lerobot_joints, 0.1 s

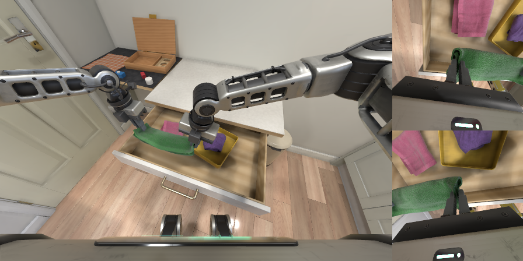R joints 91 19 -107 108 82 -66 111, 369 6 171, 6 14 -99, -33 -93 -15, 7. L joints 90 52 -106 100 -85 68 26, 444 217 171, -2 -17 -99, -33 -93 16, 7. Torso joints 378. Base. Head 0 52. Camera 115 0 572, 62 0 -79, 0 -100 0
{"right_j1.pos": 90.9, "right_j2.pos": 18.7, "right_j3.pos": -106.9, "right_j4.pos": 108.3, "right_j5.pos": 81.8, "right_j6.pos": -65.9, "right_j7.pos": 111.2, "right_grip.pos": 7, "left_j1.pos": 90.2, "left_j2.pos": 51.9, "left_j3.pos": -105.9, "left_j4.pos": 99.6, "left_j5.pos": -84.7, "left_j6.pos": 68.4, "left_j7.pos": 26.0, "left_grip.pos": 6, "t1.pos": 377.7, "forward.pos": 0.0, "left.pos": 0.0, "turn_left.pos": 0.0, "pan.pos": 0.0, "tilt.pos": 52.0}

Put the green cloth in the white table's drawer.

{"right_j1.pos": 86.3, "right_j2.pos": 14.8, "right_j3.pos": -109.3, "right_j4.pos": 105.7, "right_j5.pos": 76.5, "right_j6.pos": -63.6, "right_j7.pos": 114.4, "right_grip.pos": 7, "left_j1.pos": 86.0, "left_j2.pos": 53.3, "left_j3.pos": -107.5, "left_j4.pos": 98.8, "left_j5.pos": -87.4, "left_j6.pos": 64.9, "left_j7.pos": 24.0, "left_grip.pos": 5, "t1.pos": 377.6, "forward.pos": -0.1, "left.pos": 0.1, "turn_left.pos": 0.0, "pan.pos": 0.0, "tilt.pos": 51.9}
